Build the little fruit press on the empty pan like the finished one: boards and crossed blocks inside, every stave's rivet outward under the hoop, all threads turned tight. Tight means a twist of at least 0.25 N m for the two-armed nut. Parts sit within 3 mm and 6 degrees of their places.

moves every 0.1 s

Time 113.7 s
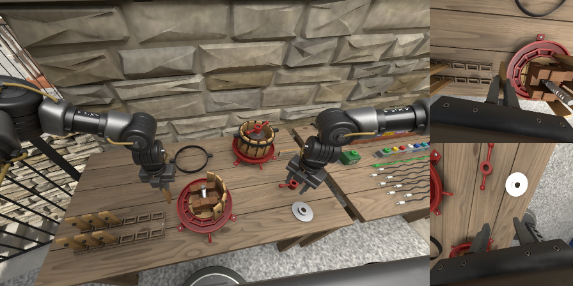C547 R581648326500600500565500424050e632548311 L458651328500600500600500494011e405550315

L539496533501550500500
L540497533501550500500
L540497533500550500500
L540498533500549499500
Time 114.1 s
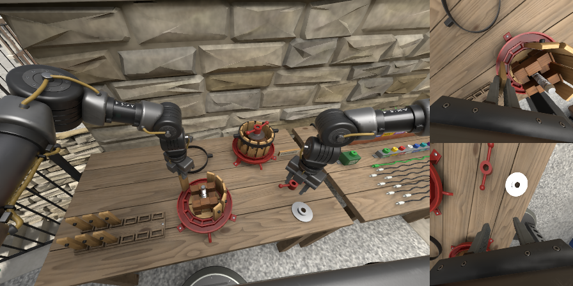C547 R581648326500600500565500424050e632549311 L472650340500600500579500439011e424548320

L539498532500548499500
L533499528501542500500
L528498523501535500500
L520499516501525500500
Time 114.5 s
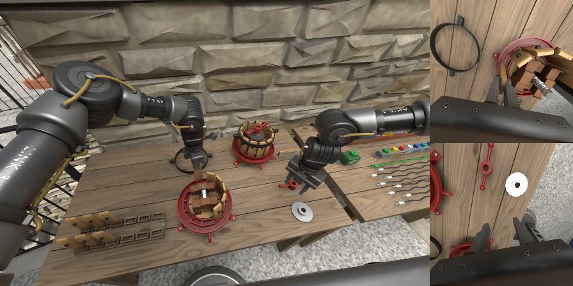C547 R581648326500600500565500424050e632549311 L487649352500600500527500404011e442546321

L512499511500516500500
L505500505500508499500
hold
hold
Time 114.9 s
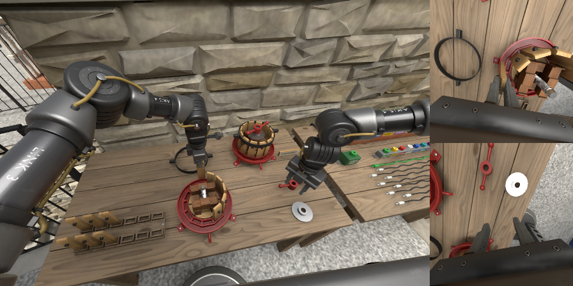C547 R581648326500600500565500424050e632549311 L489649354501600500517500401011e447546321

hold
hold
L501500490
L502501482
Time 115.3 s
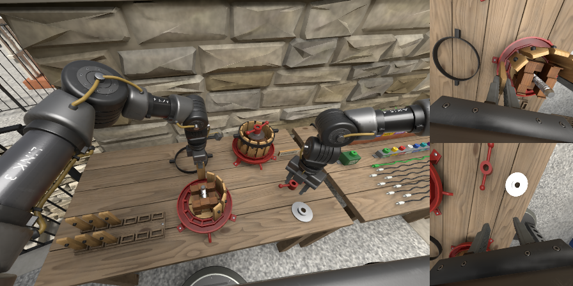C547 R581648326499600500565500424050e632549311 L489649351501600500517500401011e446546321

L502503481
L501505486
L500508492
L500511497
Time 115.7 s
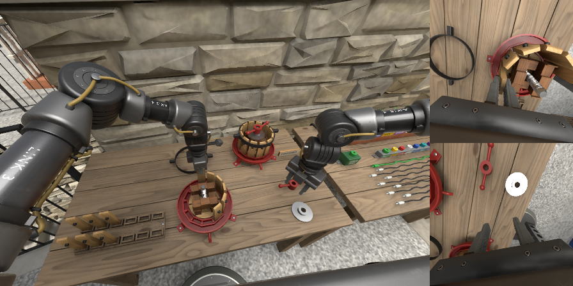C547 R581648326500600500565500424050e632549311 L490652347501600500517500402011e444547321

L500514500
L500515501
L500515500
L500513500
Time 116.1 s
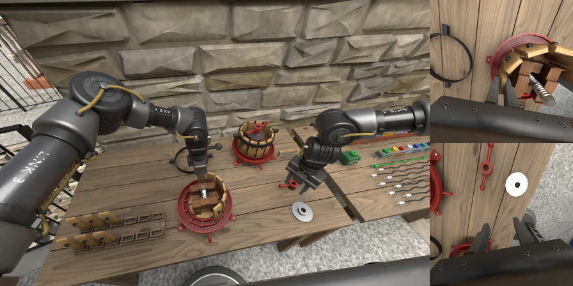C547 R581648326500600500565500424050e632549311 L490657347501600500517500402011e445551321

L500508499
hold
hold
L500500500500500500513
hold
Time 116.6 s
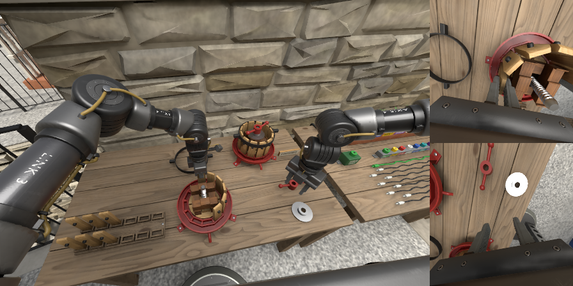C547 R581648326500600500565500424050e632549311 L490659347501600500517500402011e445553322

hold
hold
L500499500
L500491500
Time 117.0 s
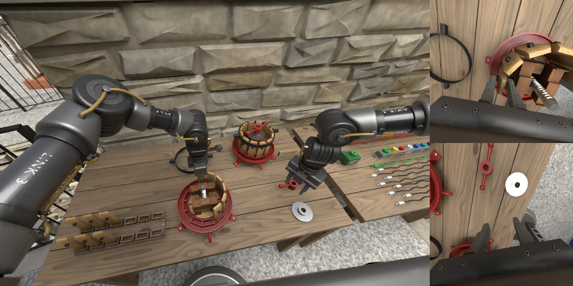C547 R581648326500600500565500424050e632549311 L490659347501600500517500402024e445553322

L498482500500500500509
L491473497
L480471491
L462482483
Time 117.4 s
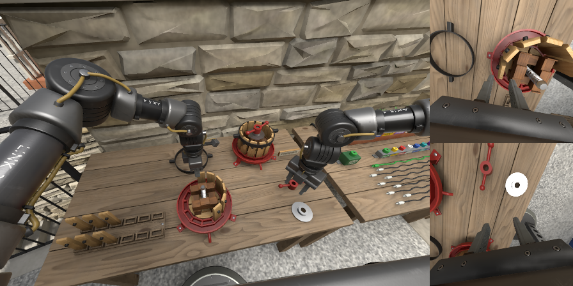C547 R581648326499600500565500424050e632549311 L484649345501600500517500401033e440545321

L446497477
L437507473
L436508473
L436509472e438506484
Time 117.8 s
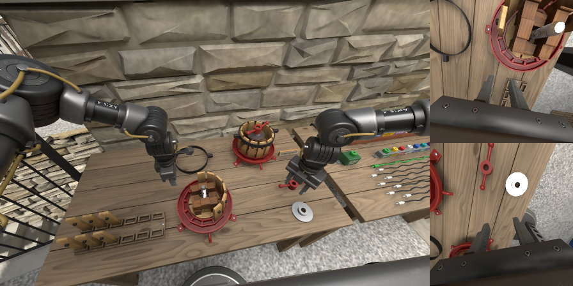C547 R581648326499600500565500424050e632549311 L463650336501600501517500402033e417543318

L438508472e435516479
L438508472499500501500e434520474
L437508472e437515469
L436509472e439516463
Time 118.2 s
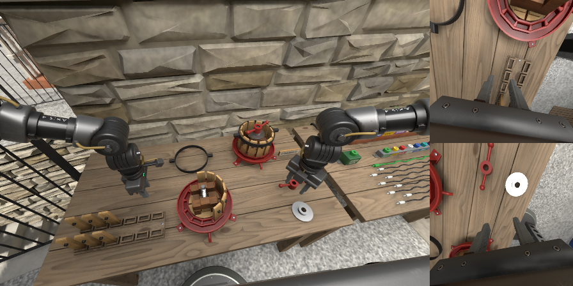C547 R581647326499600500565500424050e632548311 L435653323500600500517500402033e391548308

L437508472e441512458
L437508473e443514452
L439508473e449515449
L445508476
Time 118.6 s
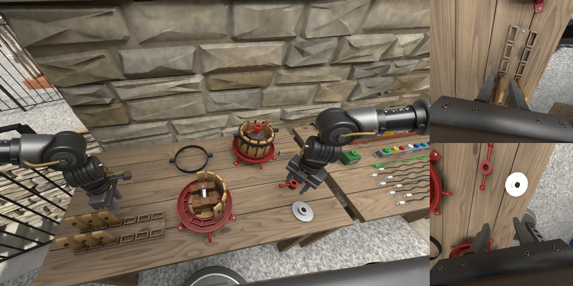C547 R581647326499600500565500424050e632548311 L410656313500600500517500402033e368553290

L454505480
L467503486
L480502491
L492501496
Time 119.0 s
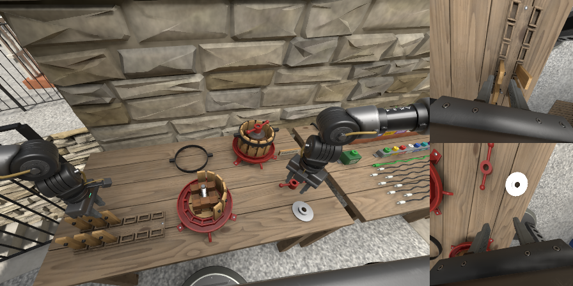C547 R581646326500600500565500424050e632548311 L398657308500600500517500402033e358555277

hold
hold
hold
hold
L499506500
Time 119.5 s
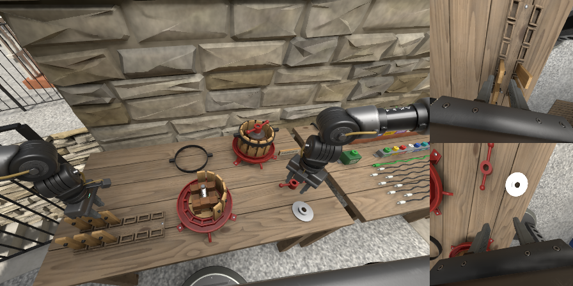C547 R581647326500600500565500424050e632548311 L398657308500600500517500402033e358555276

L499513501
L499520501
L500522501500501500500
L500519500e501515501
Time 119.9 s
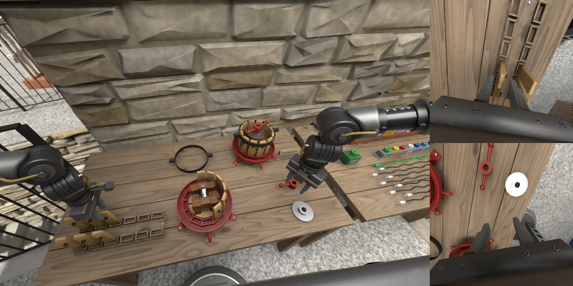C547 R581647326500600500565500424050e632548311 L398664308500600499517499401033e359559278

L500514500e500513499
Le500510498
hold
hold
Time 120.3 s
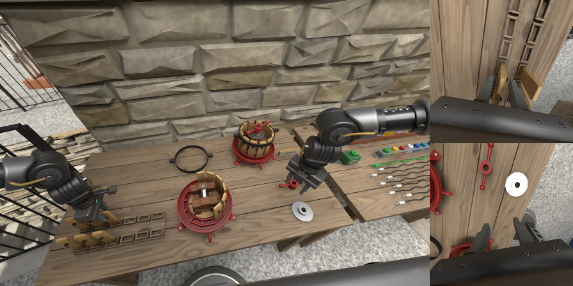C547 R581647326500600500565500424050e632548311 L398668308500600499516499401033e359564277

L500500500500500500467
hold
hold
hold
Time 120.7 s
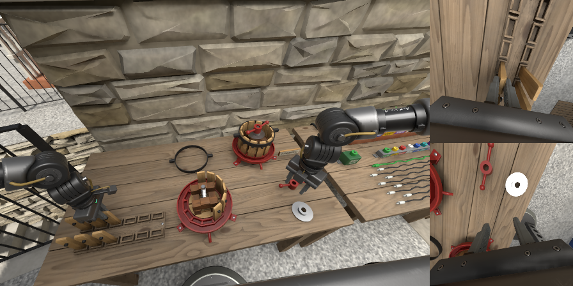C547 R581647326500600500565500424050e632548311 L398668308500600500516500401011e359563277

L500500500
hold
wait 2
L500491500
L501481500
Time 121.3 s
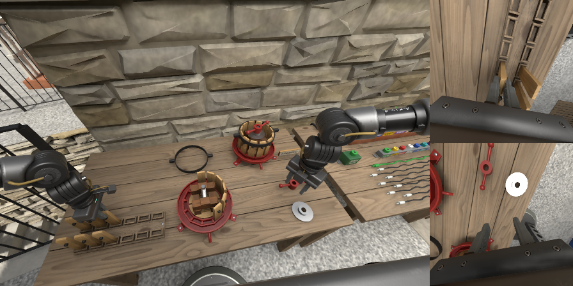C547 R581647326500600500565500424050e632548311 L398666308500600500516500401011e359563277

L508466499
L519459498
Re500501500 L539467497e515482523
L558483495e530491542
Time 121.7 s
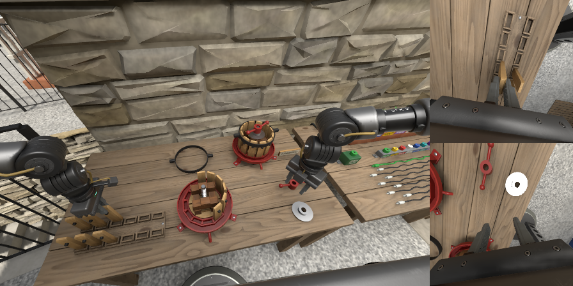C547 R581647326500600500565500424050e632548311 L405654308500600500517500401011e360556280

L569494494e542498553
L571497494500500500500e550502555
L571496494e557502554
L570496493e564502550
